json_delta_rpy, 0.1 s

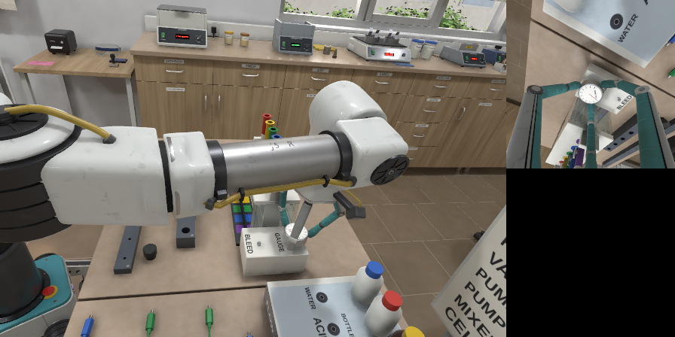R 572 -585 91, 10 18 -98, -86 51 0, 47, tips 0 -29 199, 27 14 200, -25 16 200. Base. Camera 213 -850 526, 54 64 -55, 80 -59 10

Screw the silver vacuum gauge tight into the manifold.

{"arm": {"rotation": {"roll": -1.6, "pitch": -2.0, "yaw": 11.2}, "grip": 0.28, "thumb": {"thumb_x": 0.0, "thumb_y": -1.9, "thumb_z": -0.1}, "index": {"index_x": 2.1, "index_y": 0.9, "index_z": 0.7}, "middle": {"middle_x": -1.6, "middle_y": 1.0, "middle_z": 0.4}}}
